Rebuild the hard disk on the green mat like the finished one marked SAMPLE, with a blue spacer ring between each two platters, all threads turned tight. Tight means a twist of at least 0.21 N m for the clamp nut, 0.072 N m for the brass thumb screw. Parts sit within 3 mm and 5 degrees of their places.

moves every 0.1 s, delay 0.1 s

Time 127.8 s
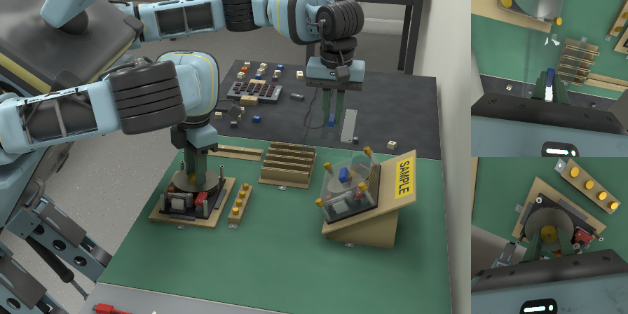C531 R484683535501600500531500405031e473601463 L554661553500600499403500522013e508619614

R500500500500559500500
R500500500500559500500
R500500500500559500500e495485508
R500500500500559500500
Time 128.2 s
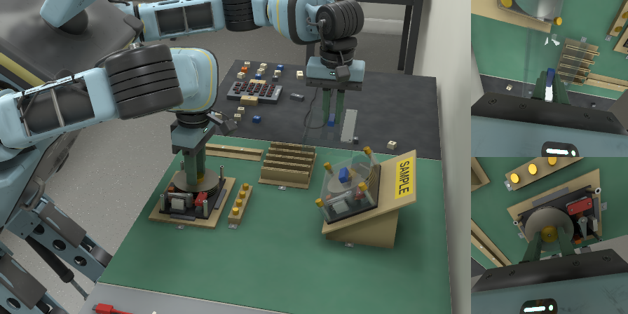C531 R484683535501600500445500416031e471595466 L554662553500600499403500522013e508619614

R500500500500559500500
R500500500500556500500
R500500500500537500500
hold
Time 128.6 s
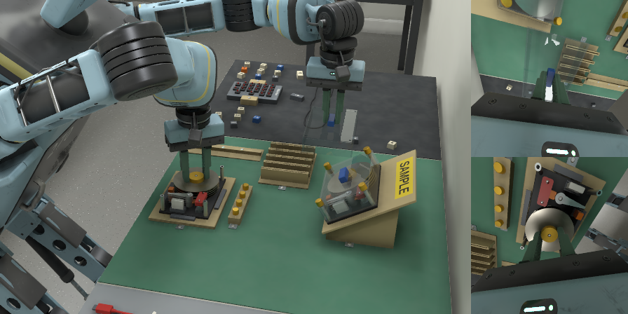C531 R484683535501600500401501484031e469590469 L554661553500600499403500522013e508619614

R500500499500502500500
hold
R500500500500497500510
R500500500500479500508
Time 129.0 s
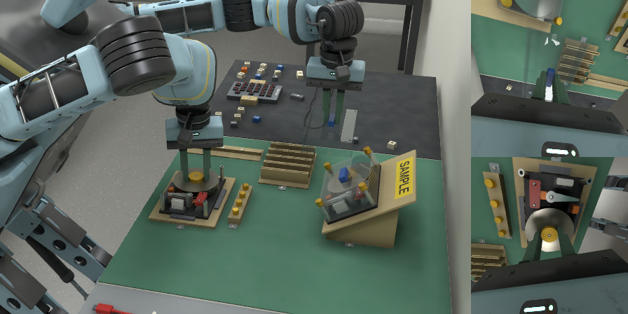C531 R484683535501600500401501489033e469590469 L554661553500600499403500522013e508619614

R500500500500458500500e504509494
R500500500500448500500
R500500500500446500500
R500500500500446500500
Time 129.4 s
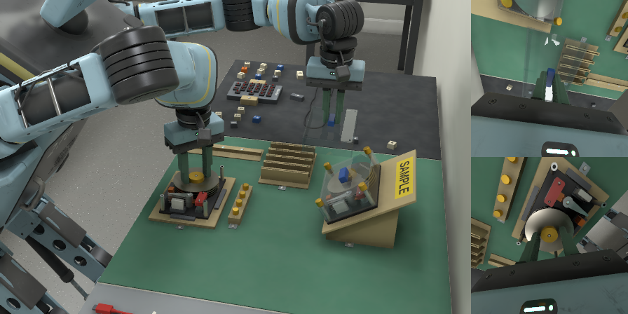C531 R484683535500600500426500433039e471595466 L554661553500600499403500522013e508618614

R500500500500446500500
R500500500500445500500e503511495
R500500500500445500500
R500500500500445500500
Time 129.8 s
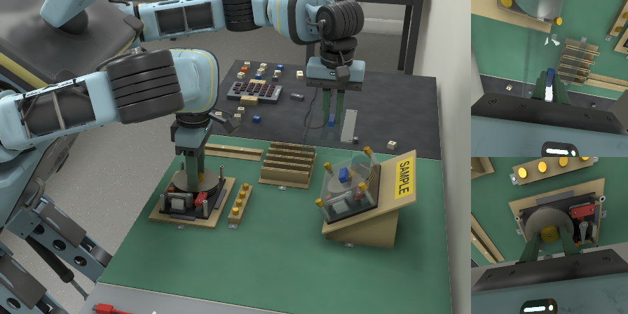C531 R484683535500600500499500400039e473601463 L554662553500600499403500522013e508619614

R500500500501446500500e502509495
R500501500501446500500
R500500500500446499500
R500500500500446500500
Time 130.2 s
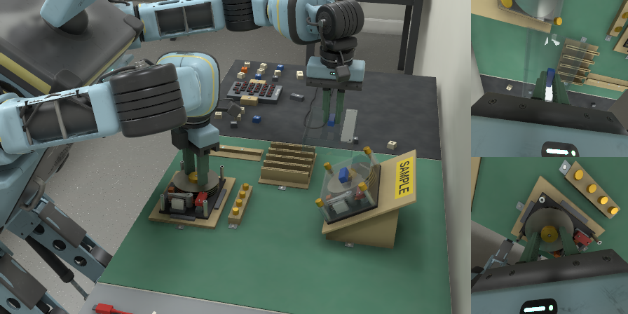C531 R484683535501600501574500432039e474605461 L554661553500600499403500522013e508618614

R500500500500446500500e502509498
R500501500500446500500
R499500500500445500500
R500500500500446500500e501506499
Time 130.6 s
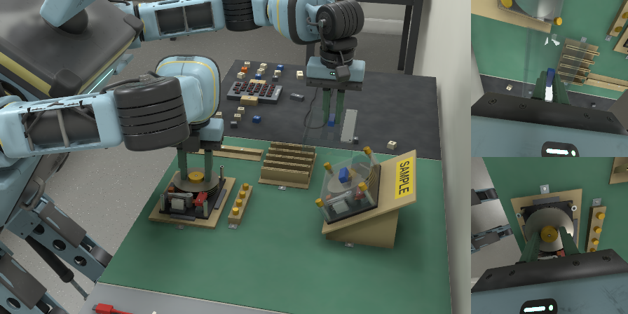C531 R484683535500600500600500508039e475610460 L554661553500600499403500522013e508618614

R500500500500451500461
R500500500500487500500
R500500500500528500500
R500500500500548500500e498490502
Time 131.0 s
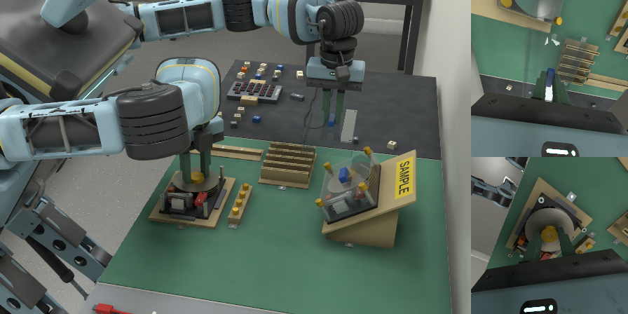C531 R484683535500600500589499546032e475610460 L554661553500600499403500522013e508618614

R500500500500553500500
R500500500500553500500
R500500500500552500500
R500500500500552500500e498490503
